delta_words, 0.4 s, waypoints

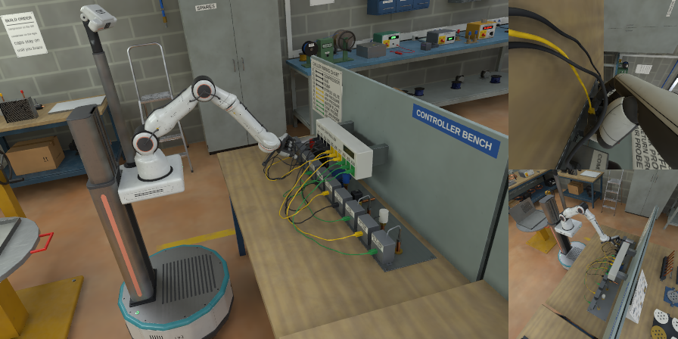R 145 879 1759, 77 62 18, -23 0 97, 0, tips 26 51 153, 29 80 156, 9 64 89, -15 61 79, -31 59 72. Base. Camera 912, -5 47 88, 99 11 0

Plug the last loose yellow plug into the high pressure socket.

R right 11 down 1 away 3 tipaway 0 close 1t502519491i501482489m500500500r500500499l501500500 B500500500
